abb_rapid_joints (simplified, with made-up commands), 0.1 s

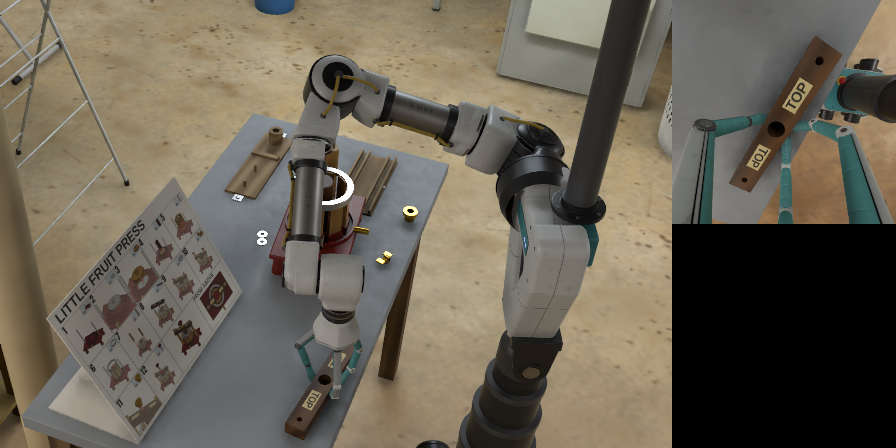R joints 109 10 -122 108 -82 58 114, 373 59 19, 0 0 -100, -92 39 0, 34, tips 0 -35 199, 11 12 198, -14 12 197. Torso joints 336. Base. Camera 417 1144 1378, -2 -75 -66, -100 -4 7
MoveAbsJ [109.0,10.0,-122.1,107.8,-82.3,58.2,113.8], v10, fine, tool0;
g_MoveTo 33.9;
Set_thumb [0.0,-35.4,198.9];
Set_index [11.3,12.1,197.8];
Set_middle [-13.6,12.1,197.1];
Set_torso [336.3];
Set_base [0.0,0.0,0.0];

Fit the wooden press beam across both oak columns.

MoveAbsJ [109.1,9.9,-122.0,107.8,-82.2,58.3,113.8], v10, fine, tool0;
g_MoveTo 18.9;
Set_thumb [0.0,-18.5,195.9];
Set_index [5.3,-4.4,193.8];
Set_middle [-11.6,0.5,194.9];
Set_base [0.1,-0.1,0.0];
